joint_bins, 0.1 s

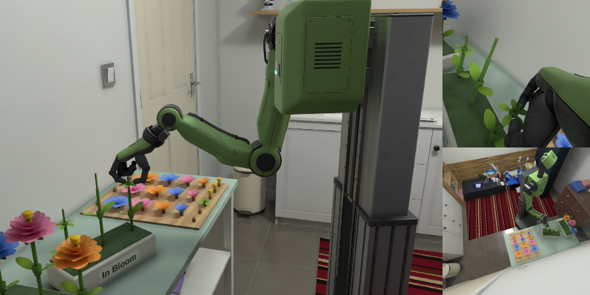R joints 7 -4 115 -80 4, 531 -125 208, 7 10 -99, 100 -5 7, 9, tips 18 30 106, 18 64 107, 6 43 68, -10 42 61. Torso joints 811. Base. Camera 314 915 643, -4 -95 -30, -100 4 -1

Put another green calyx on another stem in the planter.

127 128 126 131 128 16 128 128 128 128 128 128 128 128 128 128 128 128 128 128 128 128
